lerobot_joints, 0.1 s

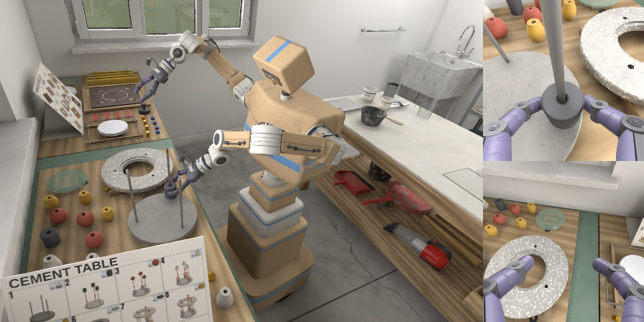R joints 155 57 -118 110 -70 -1 -129, 510 -381 1107, 77 1 -64, 1 -100 0, 70, tips 0 -44 146, 0 43 146. L joints 114 -2 -119 97 -46 -32 -105, 526 -22 872, 70 -30 -64, -39 -92 0, 41, tips 0 28 146, 0 -29 146. Torso joints 380. Base. Camera 805 804 1634, -48 -66 -59, -84 54 8
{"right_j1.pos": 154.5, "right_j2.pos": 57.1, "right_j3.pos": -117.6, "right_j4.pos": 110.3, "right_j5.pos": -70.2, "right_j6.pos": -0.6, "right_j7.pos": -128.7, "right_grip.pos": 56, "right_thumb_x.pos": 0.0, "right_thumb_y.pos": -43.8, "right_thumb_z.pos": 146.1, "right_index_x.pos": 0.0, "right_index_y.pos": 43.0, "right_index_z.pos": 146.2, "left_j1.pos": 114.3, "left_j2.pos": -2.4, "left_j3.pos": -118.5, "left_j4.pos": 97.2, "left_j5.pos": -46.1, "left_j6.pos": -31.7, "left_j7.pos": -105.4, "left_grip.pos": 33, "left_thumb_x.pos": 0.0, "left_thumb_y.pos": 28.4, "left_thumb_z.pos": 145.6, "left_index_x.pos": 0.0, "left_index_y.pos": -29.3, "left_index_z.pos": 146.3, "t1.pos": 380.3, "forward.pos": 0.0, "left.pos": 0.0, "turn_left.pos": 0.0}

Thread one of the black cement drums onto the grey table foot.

{"right_j1.pos": 154.5, "right_j2.pos": 57.1, "right_j3.pos": -117.6, "right_j4.pos": 110.4, "right_j5.pos": -70.2, "right_j6.pos": -0.6, "right_j7.pos": -128.7, "right_grip.pos": 56, "right_thumb_x.pos": 0.0, "right_thumb_y.pos": -43.8, "right_thumb_z.pos": 146.1, "right_index_x.pos": 0.0, "right_index_y.pos": 43.3, "right_index_z.pos": 146.2, "left_j1.pos": 112.8, "left_j2.pos": -2.6, "left_j3.pos": -119.5, "left_j4.pos": 97.0, "left_j5.pos": -45.0, "left_j6.pos": -33.2, "left_j7.pos": -106.0, "left_grip.pos": 21, "left_thumb_x.pos": 0.0, "left_thumb_y.pos": 6.8, "left_thumb_z.pos": 138.3, "left_index_x.pos": 0.0, "left_index_y.pos": 3.9, "left_index_z.pos": 134.1, "t1.pos": 380.4, "forward.pos": 0.0, "left.pos": 0.0, "turn_left.pos": 0.0}
